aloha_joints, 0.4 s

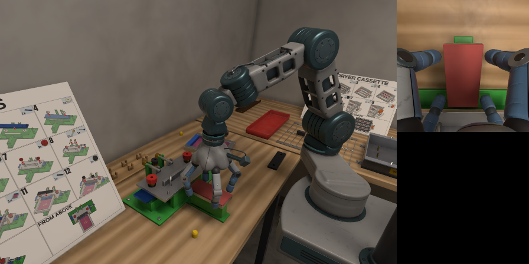R joints 59 -114 23 102 -1 56 10, 366 174 78, -2 0 -100, 71 71 -1, 99, tips 0 -59 157, 59 0 158, 0 59 157, -59 0 157. Torso joints 585. Base. Camera 78 683 551, 50 -75 -44, -82 -57 5
[1.032, -1.982, 0.396, 1.785, -0.019, 0.974, 0.180, 0.62, 0.000, -0.059, 0.157, 0.059, 0.000, 0.158, 0.000, 0.059, 0.157, -0.059, 0.000, 0.157, 0.585, 0.000, 0.000, 0.000]

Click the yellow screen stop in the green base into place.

[0.996, -1.970, 0.364, 1.745, -0.022, 1.045, 0.206, 0.61, 0.000, -0.059, 0.157, 0.058, 0.000, 0.158, 0.000, 0.059, 0.157, -0.058, 0.000, 0.157, 0.585, 0.000, 0.000, 0.000]
